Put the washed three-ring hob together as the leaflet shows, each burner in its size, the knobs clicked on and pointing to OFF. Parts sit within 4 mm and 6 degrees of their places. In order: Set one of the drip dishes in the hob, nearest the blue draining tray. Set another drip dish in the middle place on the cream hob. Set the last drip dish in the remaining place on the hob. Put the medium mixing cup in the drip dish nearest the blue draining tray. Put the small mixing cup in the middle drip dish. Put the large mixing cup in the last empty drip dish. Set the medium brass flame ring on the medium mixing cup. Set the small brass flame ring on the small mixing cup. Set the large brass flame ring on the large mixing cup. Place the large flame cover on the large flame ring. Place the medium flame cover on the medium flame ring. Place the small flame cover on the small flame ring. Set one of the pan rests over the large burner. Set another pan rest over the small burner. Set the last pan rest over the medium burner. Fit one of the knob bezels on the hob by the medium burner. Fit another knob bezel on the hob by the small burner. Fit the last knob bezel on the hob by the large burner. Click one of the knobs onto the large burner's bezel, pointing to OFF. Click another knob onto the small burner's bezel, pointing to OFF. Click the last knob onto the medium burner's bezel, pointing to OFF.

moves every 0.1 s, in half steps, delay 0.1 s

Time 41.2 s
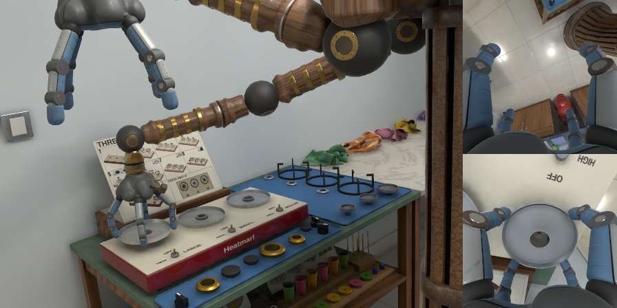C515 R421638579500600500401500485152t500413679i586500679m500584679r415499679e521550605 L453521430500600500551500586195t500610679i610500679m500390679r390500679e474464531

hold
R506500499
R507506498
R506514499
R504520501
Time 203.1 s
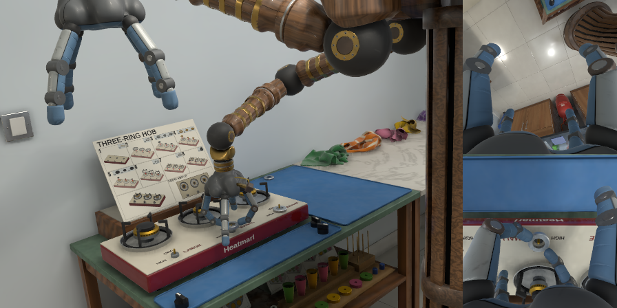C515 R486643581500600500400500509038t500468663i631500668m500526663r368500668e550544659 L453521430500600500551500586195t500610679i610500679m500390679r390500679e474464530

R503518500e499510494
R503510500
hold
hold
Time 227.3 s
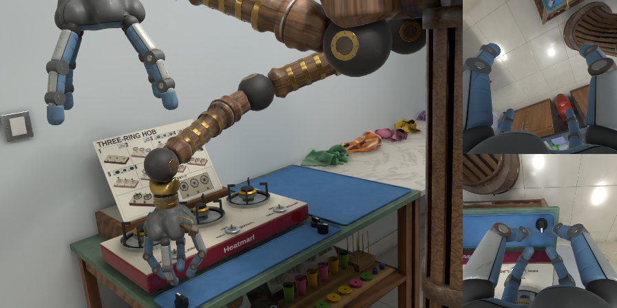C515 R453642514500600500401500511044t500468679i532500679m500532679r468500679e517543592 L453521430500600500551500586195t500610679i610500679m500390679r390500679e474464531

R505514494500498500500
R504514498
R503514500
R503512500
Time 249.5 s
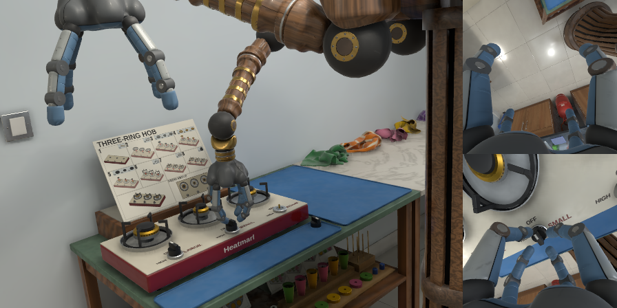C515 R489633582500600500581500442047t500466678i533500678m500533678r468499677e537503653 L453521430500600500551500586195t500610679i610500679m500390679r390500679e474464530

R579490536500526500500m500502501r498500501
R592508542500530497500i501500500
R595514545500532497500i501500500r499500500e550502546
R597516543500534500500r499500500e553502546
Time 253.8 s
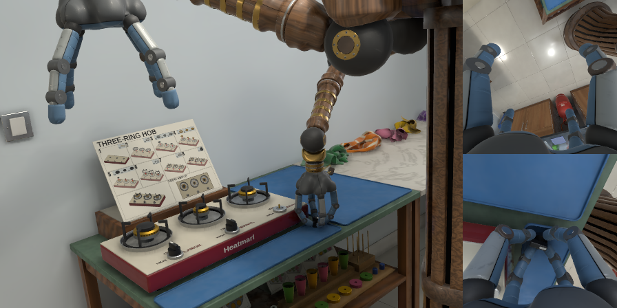C515 R558660614500600500510500401029t500474678i523499677m500523678r475500678e603533689 L453520431500600500551500586195t500610679i610500679m500390679r390500679e474464530

hold
Ri480502489
R501494498
R501472498
R500448500500504500500
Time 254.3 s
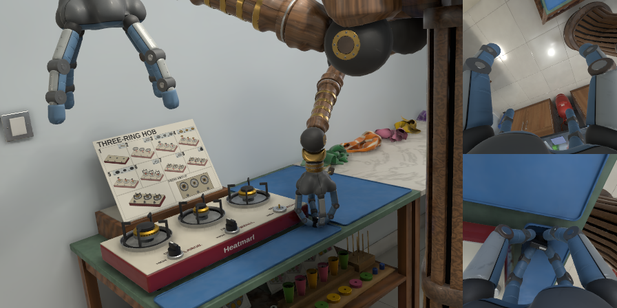C515 R558659614500600500510500401030t500474678i523499677m500524678r474500678e602533689 L453521431500600500551500586195t500610679i610500679m500390679r390500679e474464530

R493438499500524500500
R486440499500544500500t500517491i479501488m500477486r524498486
R480454499500560500500t500519489i476501486m500474484r527498484
R476468501500570500500t500522487i473501483m500471481r531498481
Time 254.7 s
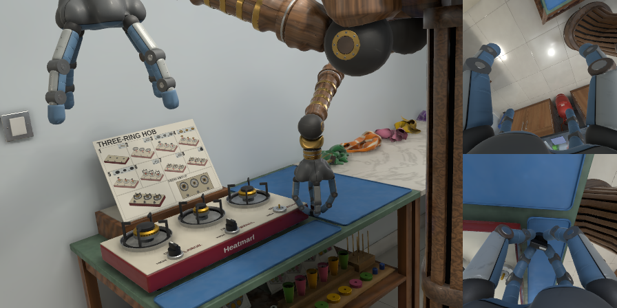C515 R557647614500600500493500400030t500474678i523499677m500524678r474500678e606528691 L453521431500600500551500586195t500610679i610500679m500390679r390500679e474464530

R473476501500574500500t500523487i471501482m500469481r532498480
R472478500500574500500
R474482500500574500500m500470481
R474484500502574501500e510546488
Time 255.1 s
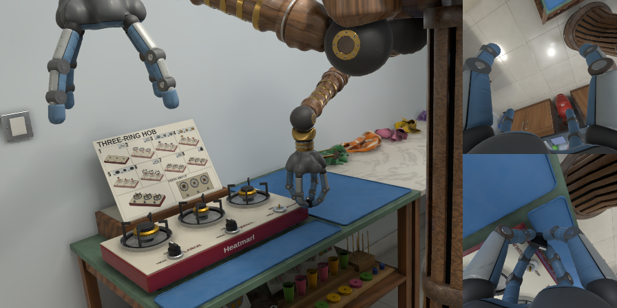C515 R551641614500600500442500419029t500474678i523499677m500523677r475500678e613537690 L453520431500600500551500586195t500610679i610500679m500390679r390500679e474464530

R474486500502572501500
R473488501502572501500
R473488501500574500500
R474488500500574500500
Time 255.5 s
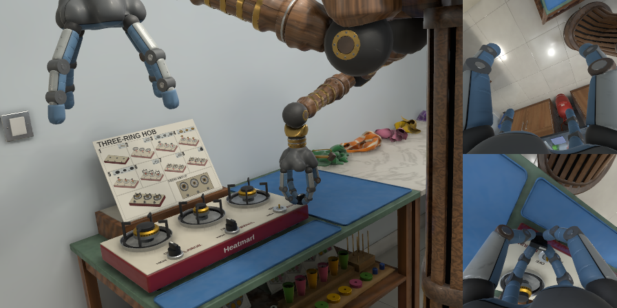C515 R545638615500600500407500463029t500474678i523499677m500523677r475500678e616547687 L453521431500600500551500586195t500610679i610500679m500390679r390500679e474464530

R474488500502572501500
R474488500502572501500
R474490500502574501500e495550475
R474490500502574501500t500523486i472501483r532497480e490548474
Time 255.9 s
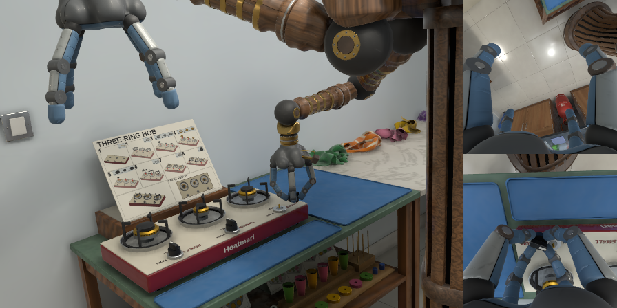C515 R539635615500600500402500518029t500474678i523499677m500523677r475500678e618560682 L453520431500600500551500586195t500610679i610500679m500390679r390500679e474464530

R472490500502572501500e490550471
R472490500500572500500e490552468
R474494500500574500500e483536476
R477498499502572501500e478512489
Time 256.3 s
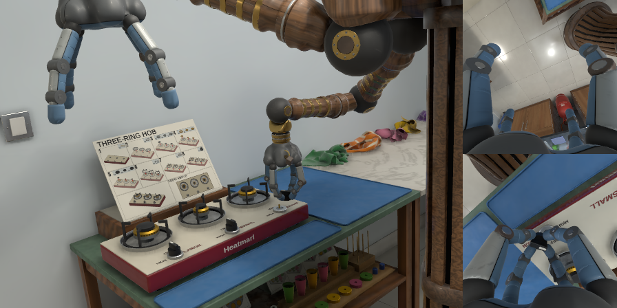C515 R532633615500600500427500568029t500474678i523499677m500523677r475500678e617571676 L453520431500600500551500586195t500610679i610500679m500390679r390500679e474464530

R479506501502564501500e482514488
R482512500502552501500e491528480
R490510500502530501500
hold
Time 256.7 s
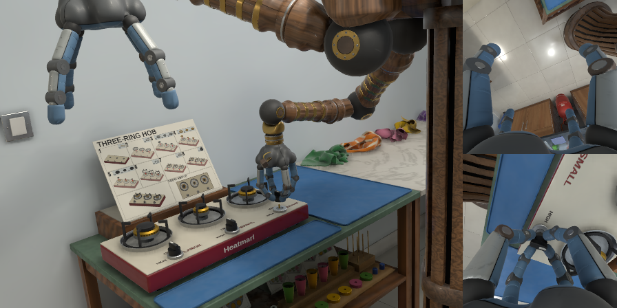C515 R527634616500600500468500595029t500474678i523499677m500523677r475500678e614576672 L453521431500600500551500586195t500610679i610500679m500390679r390500679e474464530

Rt500521488i476501486m500473484r529497482
Rt500517491i483501491m500480489r523497487
hold
hold
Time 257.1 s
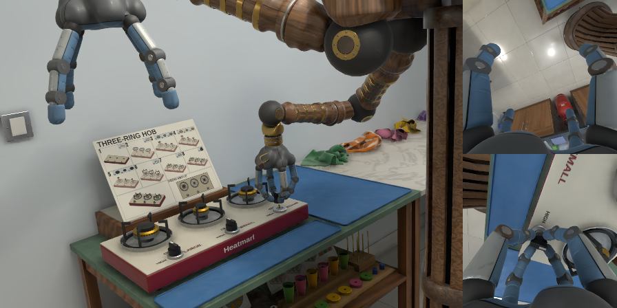C515 R527635616500600501472500596030t500474678i523499677m500523677r474499678e614577671 L453521431500600500551500586195t500610679i610500679m500390679r390500679e474464530

R500502500497500500500r523496487
R502506501494498498500
R502510501
R503514500
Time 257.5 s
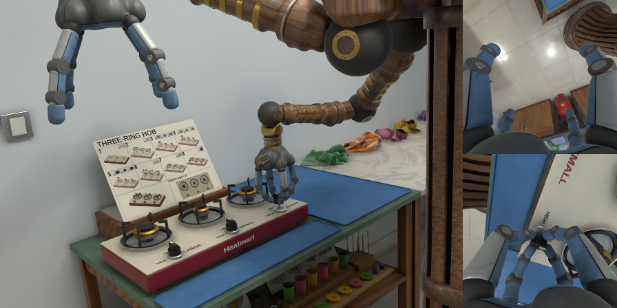C515 R527636616501600498471502596030t500474678i523499677m500523677r474499678e614577671 L453521431500600500551500586195t500610679i610500679m500390679r390500679e474464530

R503514500
R501510498
R501504498
hold
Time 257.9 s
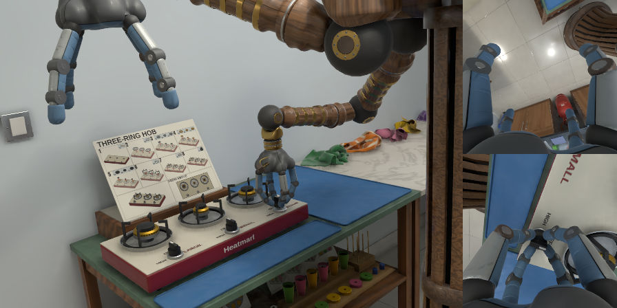C515 R527639616501600498471502596030t500474678i523499677m500523677r474499678e615578670 L453521431500600500551500586195t500610679i610500679m500390679r390500679e474464530

hold
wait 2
R503506500
R503512503
R503518503
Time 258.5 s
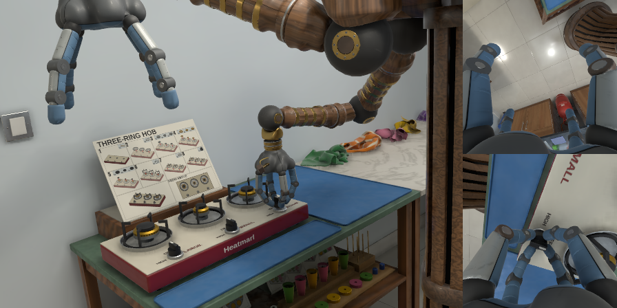C515 R527640616501600498471502596030t500474678i523499677m500523677r474499678e615578670 L453521431500600500551500586195t500610679i610500679m500390679r390500679e474464530

R502520501t499519489i482501491m501478488r525497486
R502522501t499521487i478501488m501475485r528497483
R502526501t500521488i471501482m500470481r531501481
R500526503t500522488i470501481m500469480r532501481
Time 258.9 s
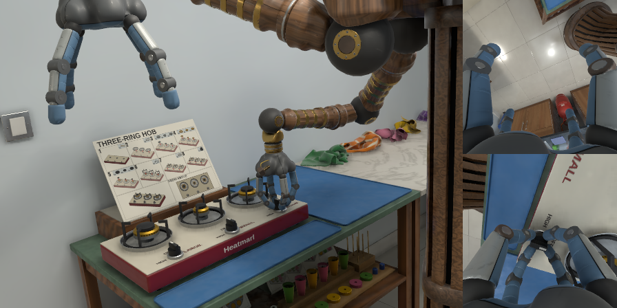C515 R527641616501600498471503596029t500474677i523499677m500523677r475499677e616579670 L454521430500600500551500586195t500610679i610500679m500390679r390500679e474464530

R500522503
R500512503r532500481e496498502
R500500503e495494506
R502494501
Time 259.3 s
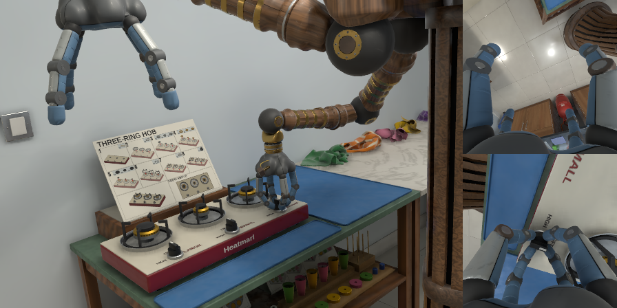C515 R527642616501600497471503596029t500474677i523499676m500523677r475500677e616579670 L453521430500600500551500586195t500610679i610500679m500390679r390500679e474465531

R502492501
R502490501
hold
hold
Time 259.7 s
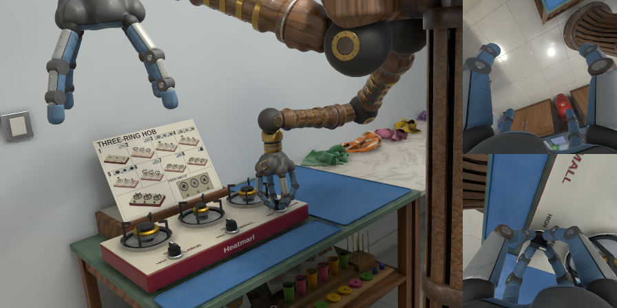C515 R527641616502600497471503596029t500474678i523499677m499523677r474500677e615579670 L453521431500600500551500586195t500610679i610500679m500390679r390500679e474465530

hold
hold
R500496503t500512494i484501491m501483491r517500491
R500498503t500501500i499500500m500499500r501500500
Rt500499500i501500500m500501500r499500500
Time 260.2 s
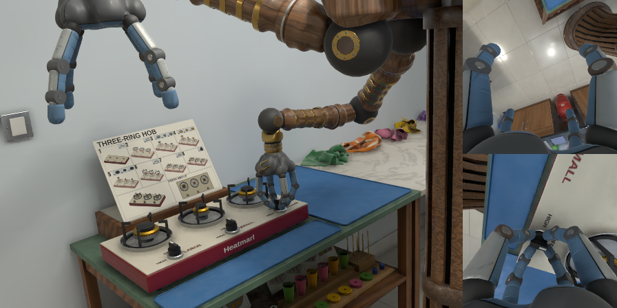C515 R527641616502600497471503596030t500474678i523499677m499524678r474500677e615579670 L453520431500600500551500586195t500610679i610500679m500390679r390500679e474464530

Rt500498500i501500500m500501500r499500500
R502500501t500498499i502500499m500502499r499500499
Rr499500499
hold
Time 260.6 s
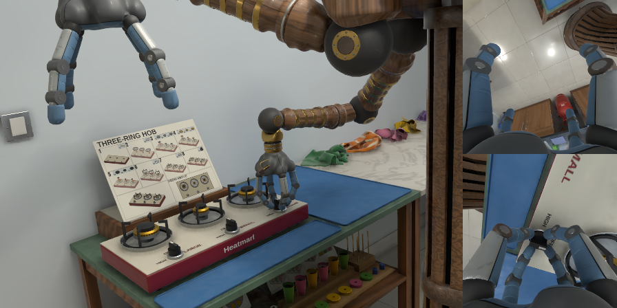C515 R527641616501600498471503596035t500470678i526499677m499526678r472499678e615578670 L453521431500600500551500586195t500610679i610500679m500390679r390500679e474464530

hold
hold
R503480500t500497500i504500501m500504501r497500501
R503456497t500489501i512501502m500512501r490501501e487480513
R506436487t500482501i518501502m501518501r484501501e469450532
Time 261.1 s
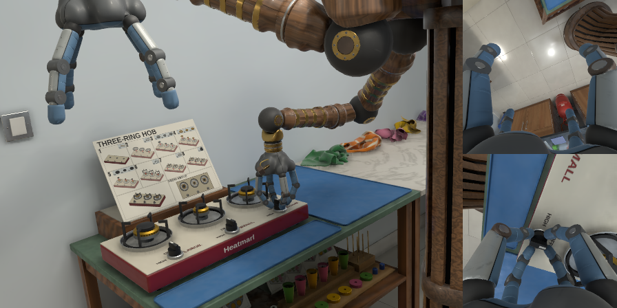C515 R527640616501600498471502596038t500469678i527499677m499527678r471499677e615578671 L453521431500600500551500586195t500610679i610500679m500390679r390500679e474464530

R508426471t500481501i521501502m501521501r481500501e453426544
R512428453t500486501i518501501m501518501r482500501e441424537
R515432440500500500500t500492500m500512500e433424528
R517434431t500497500i506500500e429438517
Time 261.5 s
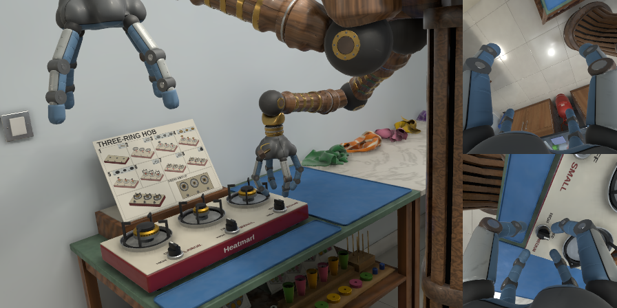C515 R528625610501600498471502596080t500449679i548500679m500548679r452500679e607565678 L453520431500600500551500586195t500610679i610500679m500390679r390500679e474464530

R517434431500500500500e423432512
R519436433e425446500
R518436434e424446495
R518442437e424440492
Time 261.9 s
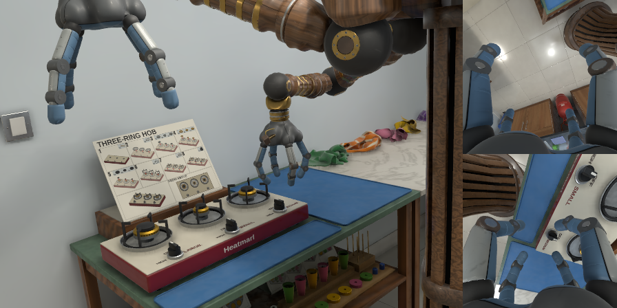C515 R532610596500600500471500596089t500446679i554500679m500554679r446500679e591551681 L453520430500600500551500586195t500610679i610500679m500390679r390500679e474464530

R514450445500498500500e432454488
R511470458
R510490472
R506498487
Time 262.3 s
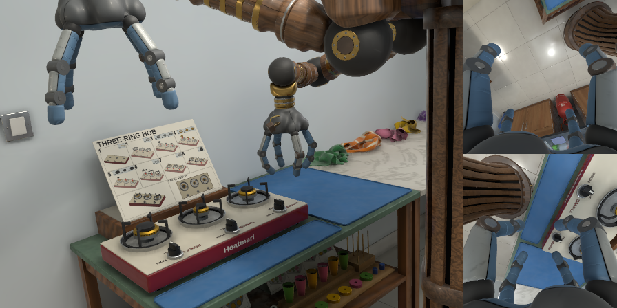C515 R535600584500600500470500595089t500446679i554500679m500554679r446500679e577542678 L453521430500600500551500586195t500610679i610500679m500390679r390500679e474464531

hold
hold
hold
hold
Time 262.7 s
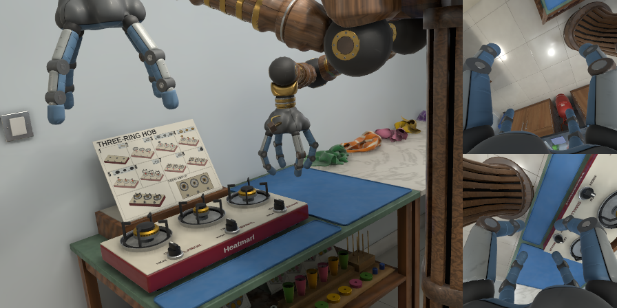C515 R535600582500600500470500595089t500446679i554500679m500554679r446500679e575542678 L453521430500600500551500586195t500610679i610500679m500390679r390500679e474464530

hold
hold
hold
hold
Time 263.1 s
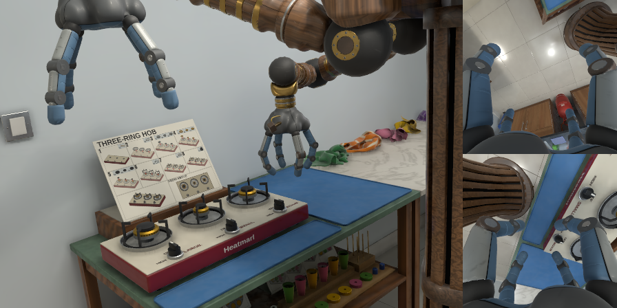C515 R535600582500600499470501595089t500446679i554500679m500554679r446500679e575542678 L453521430500600500551500586195t500610679i610500679m500390679r390500679e474464530

hold
hold
hold
hold
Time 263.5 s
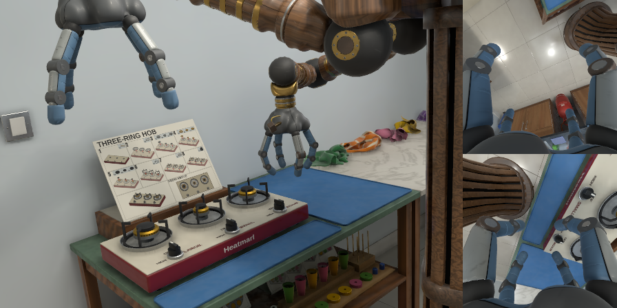C515 R535600582500600499470501595089t500446679i554500679m500554679r446500679e575542678 L453521430500600500551500586195t500610679i610500679m500390679r390500679e474464530

done
